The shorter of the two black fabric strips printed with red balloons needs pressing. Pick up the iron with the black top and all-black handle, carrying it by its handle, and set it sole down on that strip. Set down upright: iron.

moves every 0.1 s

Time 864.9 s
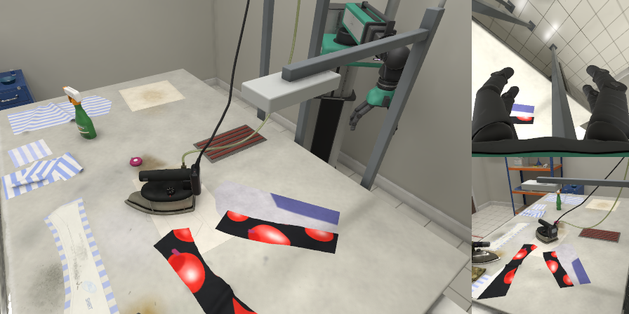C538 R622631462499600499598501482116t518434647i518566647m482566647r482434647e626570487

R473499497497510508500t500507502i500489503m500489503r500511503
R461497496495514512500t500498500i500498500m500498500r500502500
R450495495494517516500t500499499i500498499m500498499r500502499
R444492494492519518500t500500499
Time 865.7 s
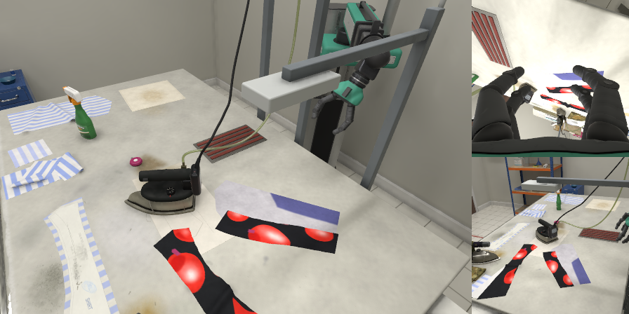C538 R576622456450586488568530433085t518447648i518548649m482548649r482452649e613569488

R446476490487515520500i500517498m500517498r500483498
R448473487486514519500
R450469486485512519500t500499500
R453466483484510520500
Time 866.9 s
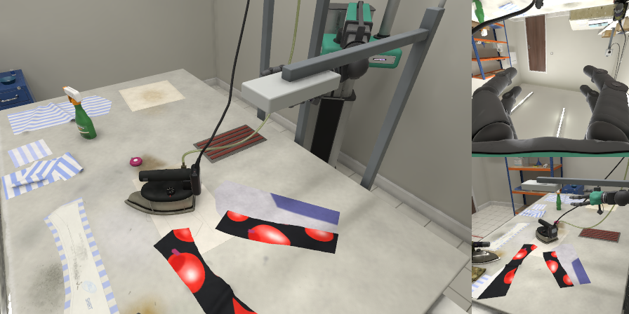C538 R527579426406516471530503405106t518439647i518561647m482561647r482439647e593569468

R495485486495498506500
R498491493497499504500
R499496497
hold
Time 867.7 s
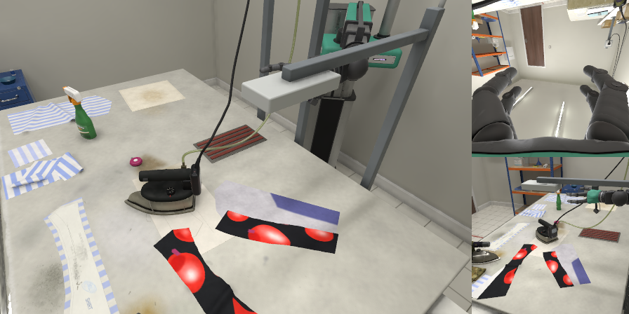C538 R526575422406509468532500405106t518439647i518561647m482561647r482439647e592569465

R500509500e500509500
R500513500e500513500
R500516500e500516500
R500520500e500519500
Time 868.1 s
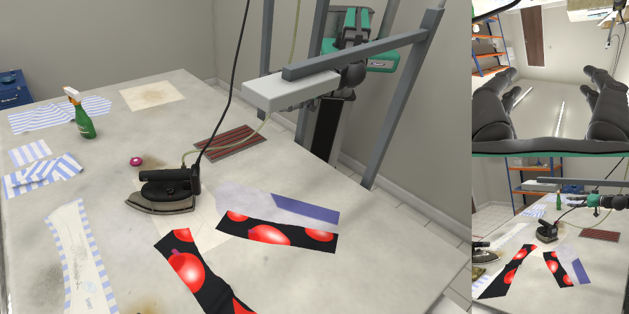C538 R526581422406509468532500405106t518439647i518561647m482561647r482439647e592575465

R500524500e500521500
R500527499e500522500
R500528500e500522500
R500527500e500522500
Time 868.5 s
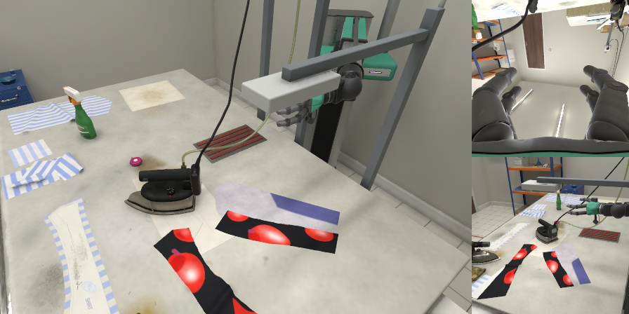C538 R526591422406510468532500405106t518439647i518561647m482561647r482439647e592585465

R500526500e500522500
R500525500e500522500
R500524500e500521500
R500524500e500521500
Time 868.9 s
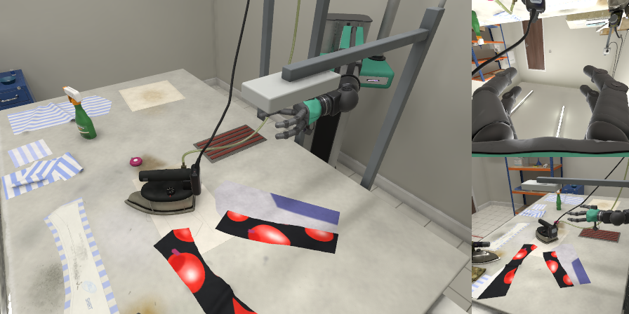C538 R526603422406510469532500405106t518439647i518561647m482561647r482439647e592595465

R500524500e500522500
R500524500e500522500
R500524500e500521500
R500525500e500522500
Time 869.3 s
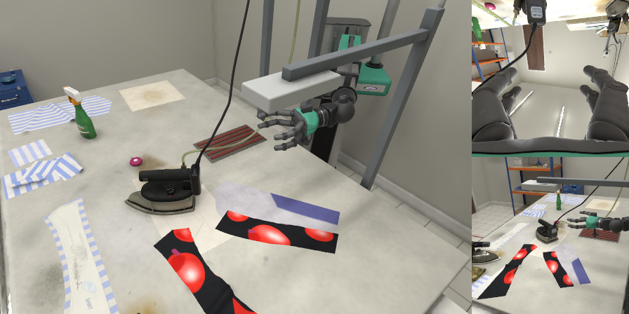C538 R526611422406510469532500405106t518439647i518561647m482561647r482439647e592605465

R500525500e500522500
R500525500e500522500
R500525500e500522500
R500524500e500522500
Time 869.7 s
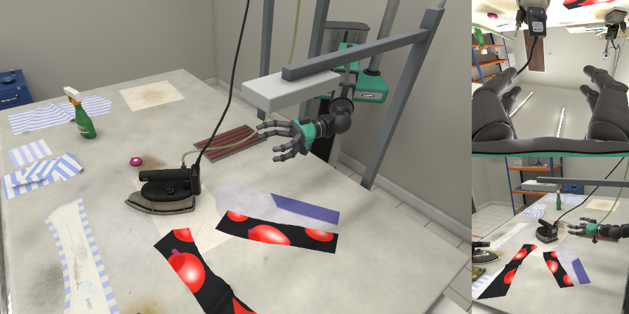C538 R526621422406511469532500405106t518439647i518561647m482561647r482439647e592615465

R500525500e500522500
R500525500e500522500
R500525500e500522500
R500525500e500522500
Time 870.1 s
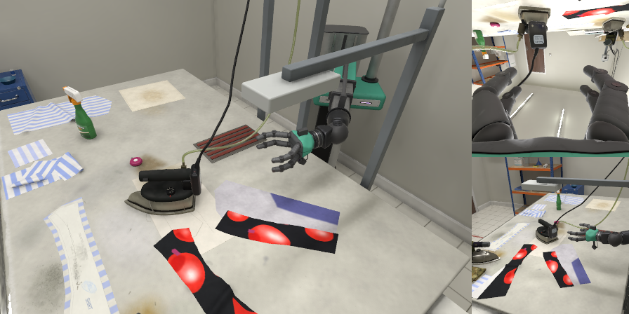C538 R526633422406511469532500405106t518439647i518561647m482561647r482439647e592625465

R500524500e500522500
R500524500e500521500
R500524500e500521500
R500525500e500522500
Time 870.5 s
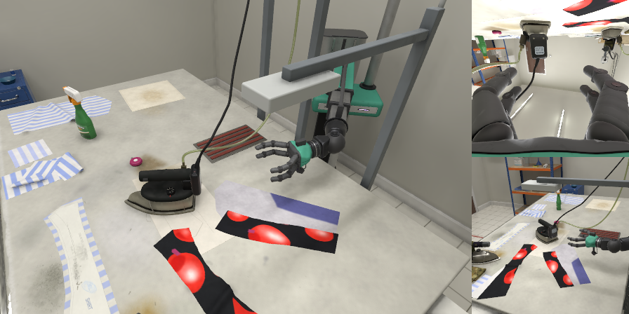C538 R526642422406510469532500405106t518439647i518561647m482561647r482439647e592635465

R500523500e500522500
R500521500e500522500
R500517500e500520500
R500512500e500513500
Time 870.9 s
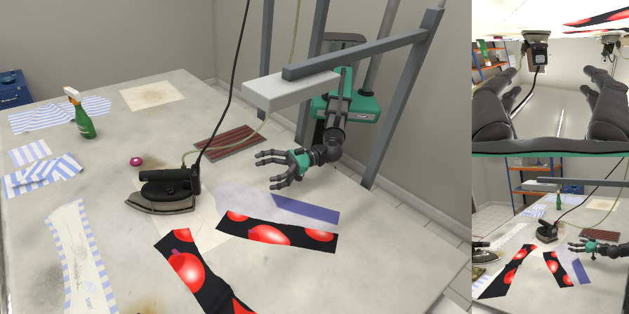C538 R526650422406509468532500405106t518439647i518561647m482561647r482439647e592644465

R500506500e500506500
R500502500
hold
hold
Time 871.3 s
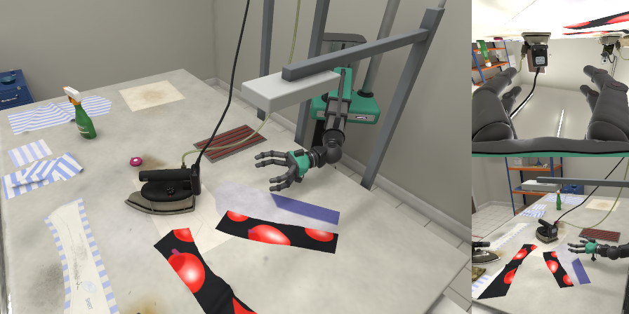C538 R526652422406509468532500405106t518439647i518561647m482561647r482439647e592646465

hold
R496500497500501500500
R490500493500504500500
R480501487500507500500
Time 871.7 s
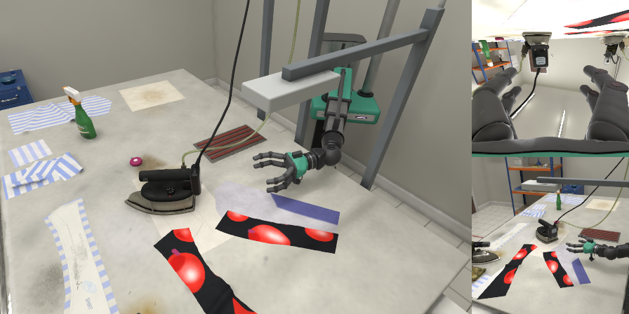C538 R524652421405509471529500404106t518439647i518561647m482561647r482439647e590646462

R470501482500510500500
R461501480500514500500
R456500480500517500500
R456500483500518500500
